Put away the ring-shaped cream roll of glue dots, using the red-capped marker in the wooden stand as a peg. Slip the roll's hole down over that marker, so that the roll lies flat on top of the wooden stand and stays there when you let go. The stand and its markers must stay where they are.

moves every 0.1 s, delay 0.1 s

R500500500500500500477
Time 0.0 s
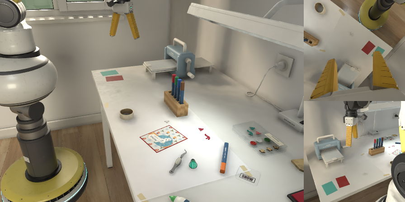C527 R466572552500600500410500543111e379451531

R500502494500498500500
R501506484500495500500
R503510471500492500500
R504514461500490500500
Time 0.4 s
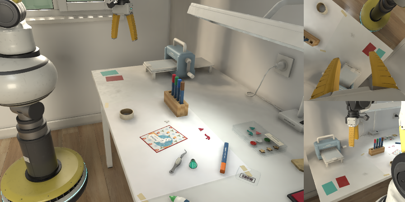C527 R467574546500600500407500537088e380451529

R505517454500489500500
R505518451500489500500
R505519450499488500500
R505520450499488500500
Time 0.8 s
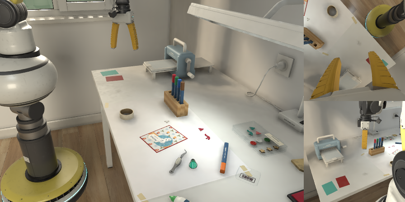C527 R469582527500600501402500522088e386453524

R505521450499488500500
R505522450499488500500
R505523451498489500500
R505524452498489500500
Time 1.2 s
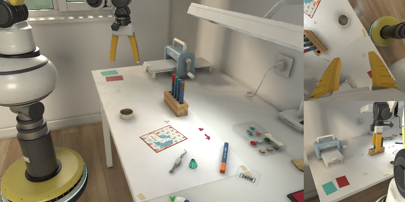C527 R471591506500600501400500505088e394458516

R505525453499488500500
R505527452499488500500
R505530453499488500500
R505531457499488500500
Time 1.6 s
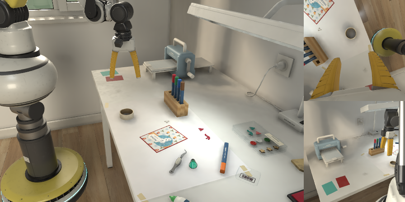C527 R473602487500600501401500488088e403465507

R504535460499488500500
R504537464499489500500
R503536473499490500500
R502531484499491500500
